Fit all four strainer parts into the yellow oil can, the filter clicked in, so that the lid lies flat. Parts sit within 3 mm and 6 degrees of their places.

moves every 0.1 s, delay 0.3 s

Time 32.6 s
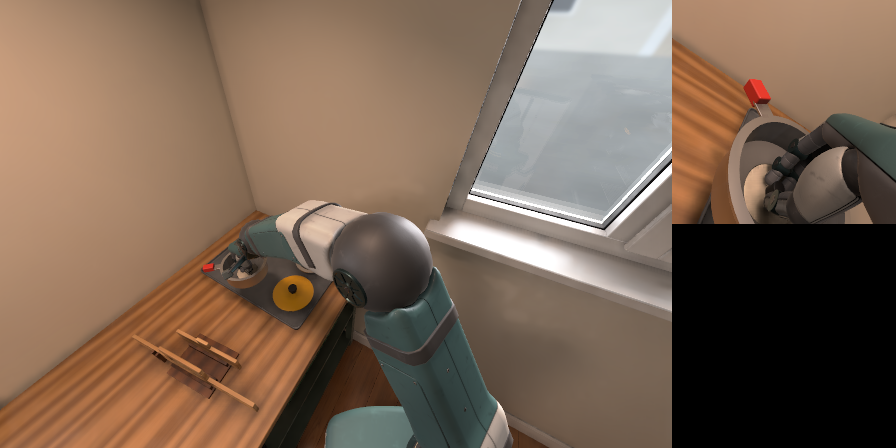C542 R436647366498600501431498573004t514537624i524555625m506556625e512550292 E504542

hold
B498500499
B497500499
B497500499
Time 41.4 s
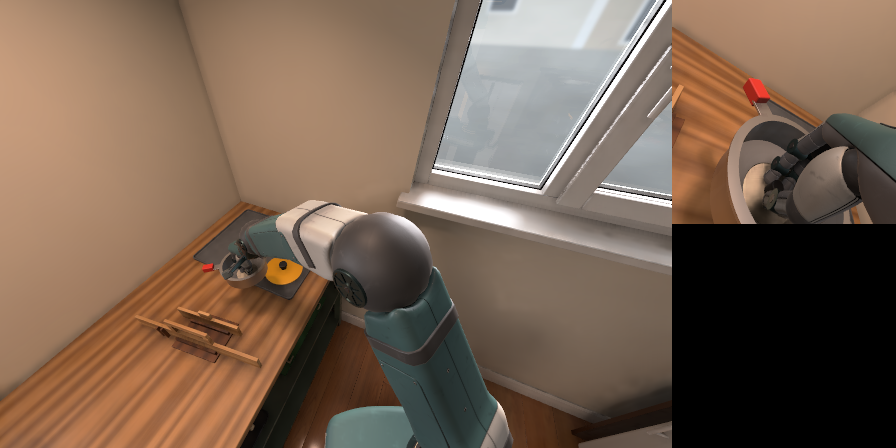C542 R436647366498600501431498573004t515537624i525555626m506555625e512550292 E504542

B499500500
hold
hold
hold
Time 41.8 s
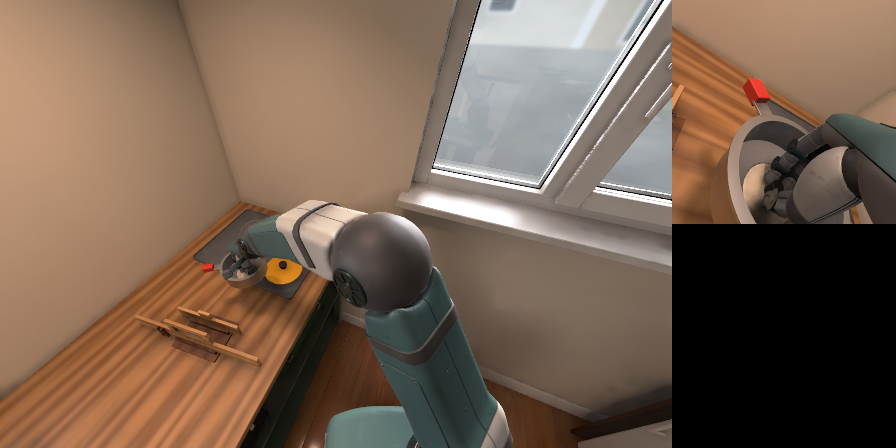C542 R436647366498600501431498573004t515537624i525555626m506555625e512550292 E504542

B499500500
hold
hold
Rt500515495i497492497 B501500501
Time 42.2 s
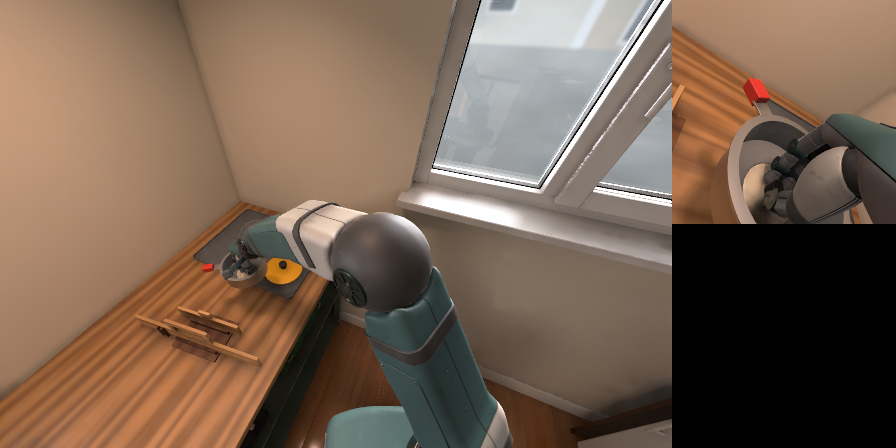C542 R436647366498600501431498573004t515537624i525555626m506555625e512550292 E504542

B501500502
B501500503
B501500504
B501500505
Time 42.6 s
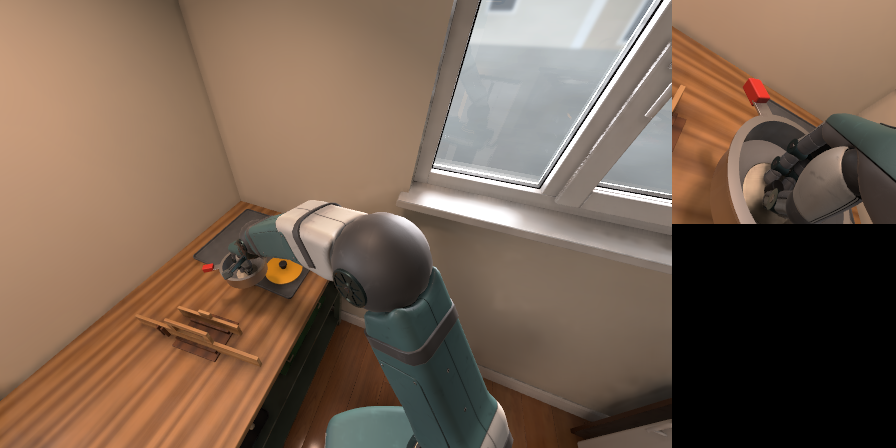C542 R436647366498600501431498573004t515537624i525555626m506555625e512550292 E504542

B501500505
B501500505
B501500505
B502500506
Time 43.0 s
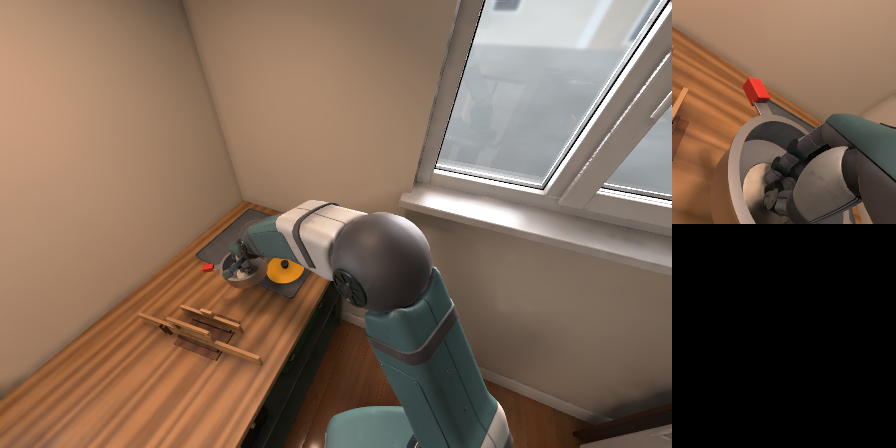C542 R436647366498600501431498573004t515537624i525555626m506555625e512550292 E504542

B502500507
B502500507
B502500507
B502500508
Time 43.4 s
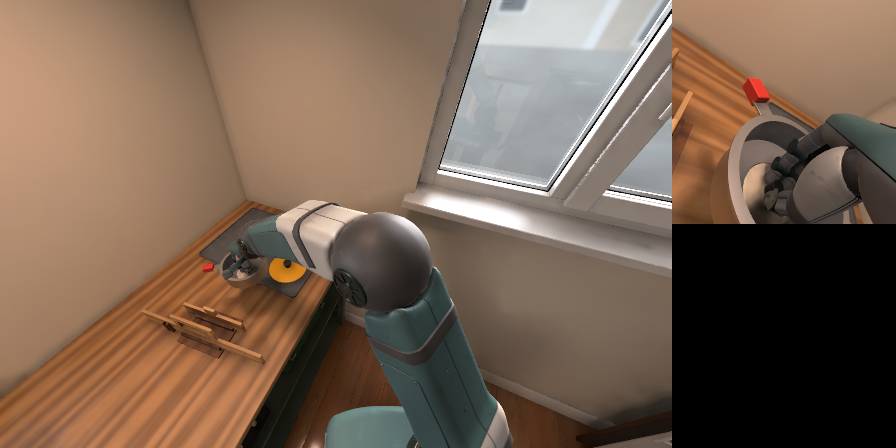C542 R436647366498600501431498573004t515537624i525555626m506555625e512550292 E504542

B502500509
B502500509
B502500509
R500499500 B502500509
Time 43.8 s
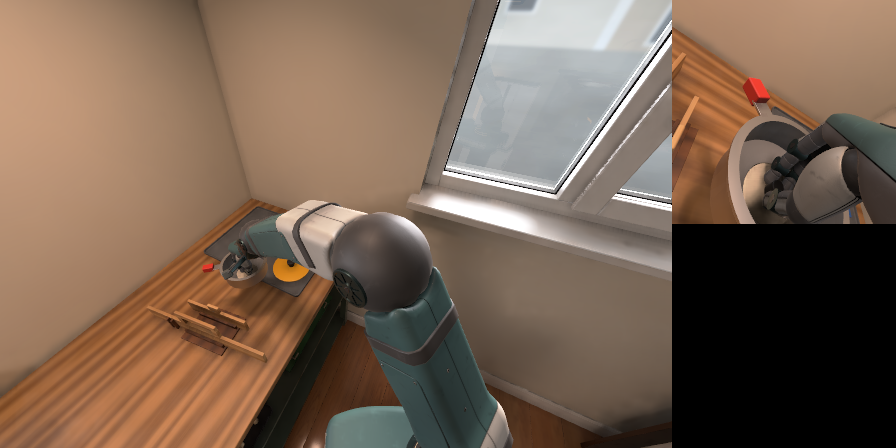C542 R436647366498600501431498573004t515537624i525555626m506555625e512550292 E504542

B502500509
B503500509
B503500509
B503500509
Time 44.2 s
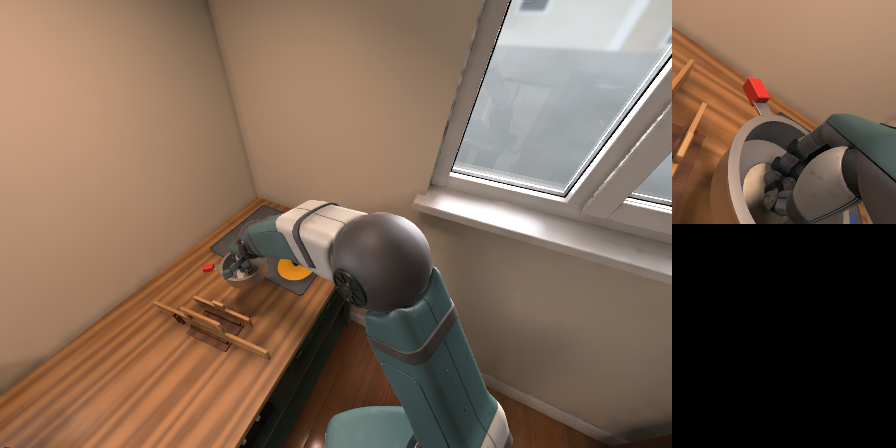C542 R436647366498600501431498573004t515537624i525555626m506555625e512550292 E504542

B502500509
B502500510
B502500510
B502500509
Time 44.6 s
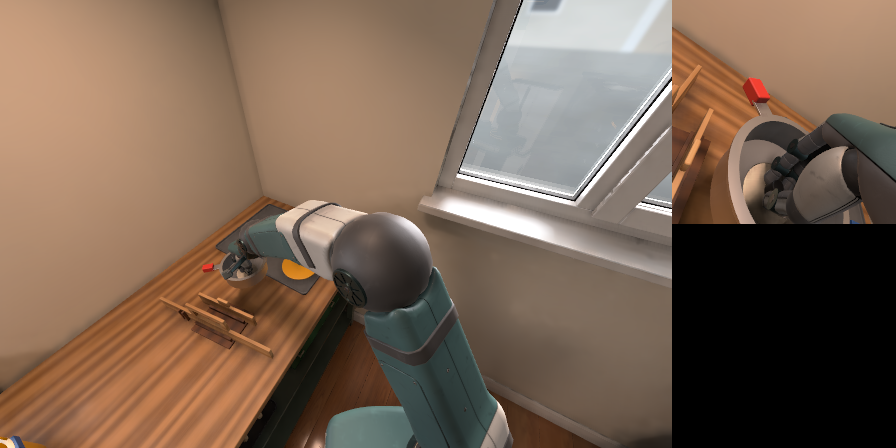C542 R436647366498600501431498573004t515537624i525555626m506555625e512550292 E504542

B502500509
B503500509
B503500509
B502500508
